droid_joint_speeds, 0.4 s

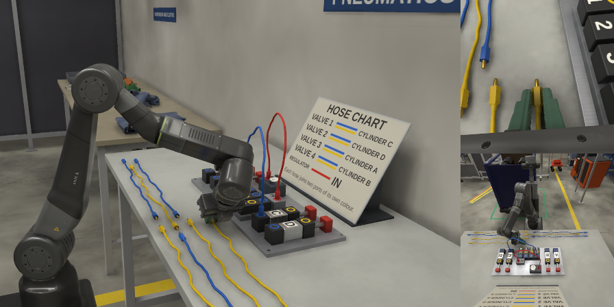R joints 21 28 81 40 89 62, 483 -61 16, 0 68 -73, 100 0 0, 14. Torso joints 282. Base. Camera 69 -1106 551, 39 87 -30, 92 -40 2

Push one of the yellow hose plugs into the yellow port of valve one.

[-0.16, -0.24, -0.05, -0.27, -0.05, -0.20, 1.00, 0.000, 0.000, 0.000, 0.000]
